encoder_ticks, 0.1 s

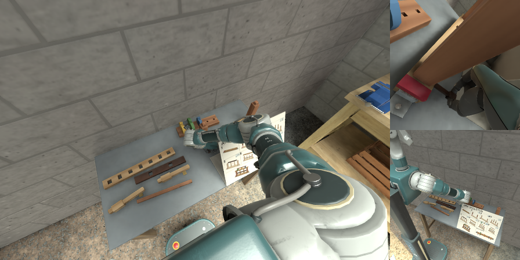R joints 45 33 -94 63 41 -82 140, 448 -296 37, -13 0 -99, -1 -100 1, 2, tips 15 35 124, 16 59 126, 7 45 63, -10 43 56, -22 42 51. Torso joints 897. Base. Head -27 56. Camera 117 -36 866, 50 -25 -83, -45 -89 0
2565,2423,974,2770,2519,1118,3638,2,15,35,124,16,59,126,7,45,63,-10,43,56,-22,42,51,897,0,0,2048,1741,2685

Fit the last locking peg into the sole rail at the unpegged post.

2562,2429,976,2783,2494,1134,3669,0,20,66,110,22,28,110,6,45,63,-10,43,55,-22,42,51,897,0,0,2048,1741,2685
